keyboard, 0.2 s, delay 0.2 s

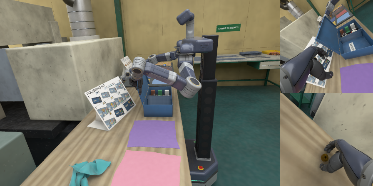R -275 588 1621, -1 100 0, -100 -1 7, 50, tips 15 15 124, 24 79 125, 6 79 125, -10 40 66, -22 39 59. L -32 337 949, -3 98 17, 19 18 -97, 55, tips 15 -12 124, 24 -82 125, 6 -82 125, -10 -40 66, -21 -40 60. Base. Camera 603, -3 35 94, 100 8 0

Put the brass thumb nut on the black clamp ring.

R> x15 thumb 0 3 0 index 0 -4 0 middle 0 -4 0
